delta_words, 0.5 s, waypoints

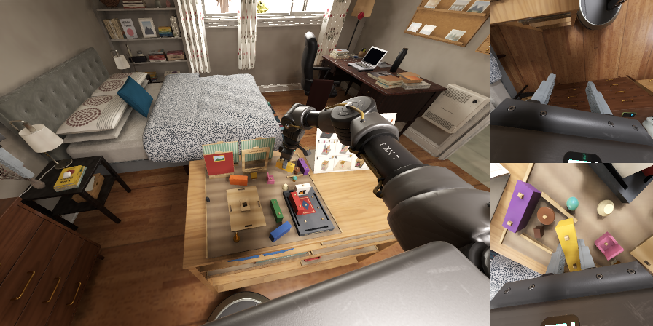R 209 631 590, 1 100 1, -49 1 -87, 25. L -445 256 182, 0 100 0, -18 0 -98, 59. Base. Head -15 47. Camera 718, 0 73 69, 100 0 0

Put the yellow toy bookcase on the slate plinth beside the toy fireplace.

R right 39 up 55 near 67 tipnear 1 ccw 45 close 25 L right 0 B500500500
